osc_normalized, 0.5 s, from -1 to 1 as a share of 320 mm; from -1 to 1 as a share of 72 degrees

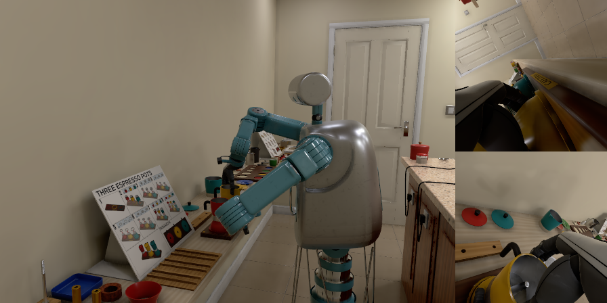R 440 -43 151, 0 0 -100, 55 -83 0, 74, tips 15 4 124, 25 92 126, 8 94 125. L 437 -47 51, 89 -33 -32, 34 94 0, 68, tips 5 -7 124, 23 -93 126, 5 -86 125. Base. Camera -18 1403 551, 30 -94 -16, -95 -31 0

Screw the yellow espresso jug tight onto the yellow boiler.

[-0.001, -0.003, 0.007, 0.000, 0.004, 0.089, -0.23, -0.003, -0.031, 0.011, 0.005, 0.013, -0.003, -0.001, 0.018, 0.004, 0.000, 0.000, 0.000, 0.000, 0.000, 0.000, -0.10, 0.000, 0.000, 0.000, 0.000, 0.000, 0.000, 0.000, 0.000, 0.000, 0.000, 0.000, 0.000]
